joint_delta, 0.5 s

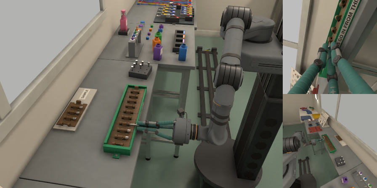R joints -41 -41 107 67 -132 108 -11, 513 429 31, 100 1 0, 1 -87 -49, 10. Torso joints 848. Base. Camera 380 1144 721, 14 -79 -59, -98 -18 0

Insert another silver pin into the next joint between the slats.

R502500500500497499501490
